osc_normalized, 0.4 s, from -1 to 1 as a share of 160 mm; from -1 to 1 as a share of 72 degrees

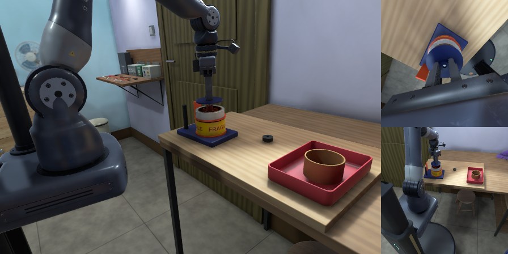R 479 58 967, 1 0 -100, -48 -88 0, 22. Base. Camera 118 -603 1134, 37 86 -34, 90 -42 -8

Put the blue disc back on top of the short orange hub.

[0.005, 0.004, -0.031, 0.000, 0.000, 0.000, 1.00, 0.000, 0.000, 0.000]
